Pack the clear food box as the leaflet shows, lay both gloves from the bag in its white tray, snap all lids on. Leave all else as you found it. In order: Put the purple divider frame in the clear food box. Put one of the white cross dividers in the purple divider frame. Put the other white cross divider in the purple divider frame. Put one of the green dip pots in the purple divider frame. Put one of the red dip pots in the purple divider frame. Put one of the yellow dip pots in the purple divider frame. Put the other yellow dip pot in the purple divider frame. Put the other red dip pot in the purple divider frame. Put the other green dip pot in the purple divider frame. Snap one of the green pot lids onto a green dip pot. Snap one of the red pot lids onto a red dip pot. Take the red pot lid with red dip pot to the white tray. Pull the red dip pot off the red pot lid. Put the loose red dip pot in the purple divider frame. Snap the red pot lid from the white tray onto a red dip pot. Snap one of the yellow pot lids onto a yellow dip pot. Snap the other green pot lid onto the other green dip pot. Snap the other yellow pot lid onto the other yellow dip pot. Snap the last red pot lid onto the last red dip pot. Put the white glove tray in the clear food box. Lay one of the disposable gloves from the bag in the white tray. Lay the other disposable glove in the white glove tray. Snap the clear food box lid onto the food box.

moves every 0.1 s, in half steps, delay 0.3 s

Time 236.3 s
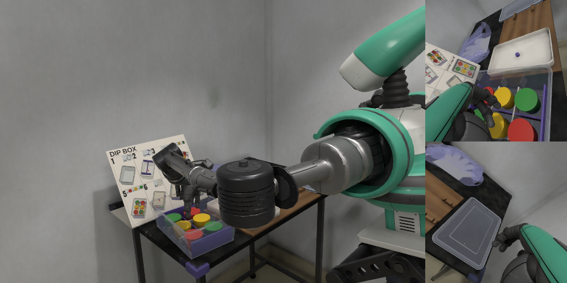C514 R641586558500600500435500576066t515506625i524588626m506587626r490540566l478539560e720578500 L478604458500600499474499403043t515490626i521412628m505452606r490460566l478461560e511551365

Lm500500495
L505500506500498500500t501497501i500504501
L523498528500492500500t500491502i500509502
L543498551500484500500t500486501i500512501m500500499
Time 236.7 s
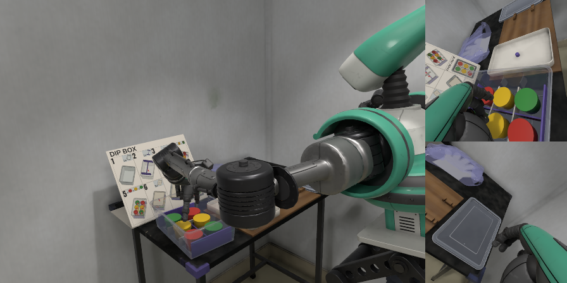C514 R641586558500600500435500576066t515506625i524588626m506587626r490540566l478539560e720578500 L478604458500600499474499403071t514512623i515394624m506457578r490460566l478461560e511551365

L560498570500480500500t500487500i500513500
L568498579501476501500t500491500i500511500
L570498585501474501500t500490500i500512500
L570498585501474501500t500487500i500513500
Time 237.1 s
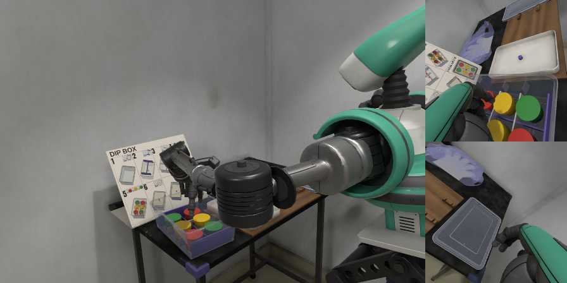C514 R641586558500600500435500576066t515506625i524588626m506587626r490540566l478539560e720578500 L483603464500600499480499402058t515503625i515404626m506457575r490460566l478461560e510552366

L570496585503476500500i500512500e475506560
L572498583501474499500t500490500i500512500e475502568
L572498583500474500500t500491500i500505500
L569506580501476501500t500495500i500502500
